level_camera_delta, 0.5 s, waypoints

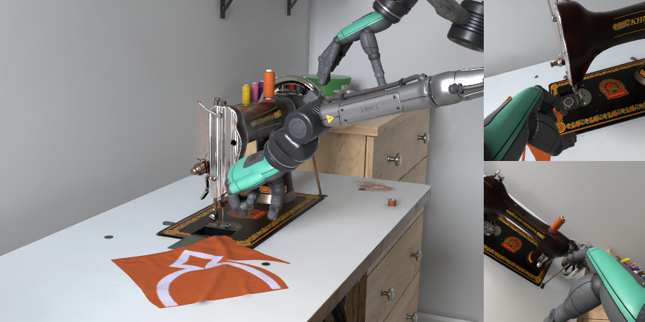R 212 156 1467, 0 100 0, -91 0 42, 96, tips 15 -12 123, 21 106 124, 4 106 125, -13 107 122, -28 104 102. L 29 344 1214, 12 91 40, 95 1 -31, 20, tips 15 -22 124, 15 -71 126, 6 -43 74, -10 -40 66, -21 -40 59. Camera 399, 0 21 98, 100 -1 0

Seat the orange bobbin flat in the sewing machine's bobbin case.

R500500500500500500500 L598500583500500500501t500501500i500500500m500500500r500500500l500500500
